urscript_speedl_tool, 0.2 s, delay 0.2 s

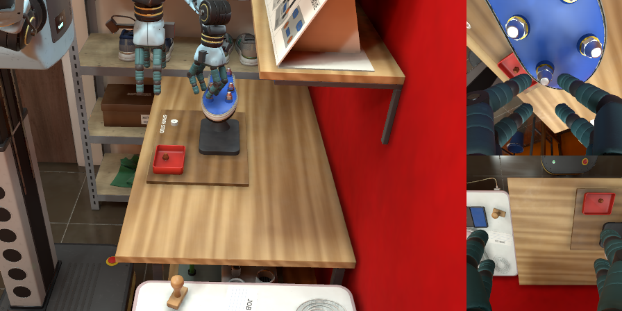R -159 522 1061, 0 100 0, -2 0 100, 112, tips 19 -66 131, 19 66 131, -19 66 131, -19 -66 131. L -45 690 1321, -8 99 -11, 84 1 -55, 25, tips 19 21 131, 19 -21 131, -19 -21 131, -19 20 131. Base. Camera 940, 3 57 82, 100 -5 0

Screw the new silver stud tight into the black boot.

speedl(in_tool([0.000, 0.000, 0.000, 0.00, 0.00, 0.00]), a=5) # right
rq_move(0) # right
set_thumb([0.000, 0.000, 0.000]) # right
set_index([0.000, 0.000, 0.000]) # right
set_middle([0.000, 0.000, 0.000]) # right
set_ring([0.000, 0.000, 0.000]) # right
speedl(in_tool([0.008, 0.036, -0.002, -0.28, -0.01, -2.02]), a=5) # left
rq_move(197) # left
set_thumb([0.000, 0.000, 0.000]) # left
set_index([0.000, 0.000, 0.000]) # left
set_middle([0.000, 0.000, 0.000]) # left
set_ring([0.000, 0.000, 0.000]) # left
set_base([0.000, 0.000, 0.00])
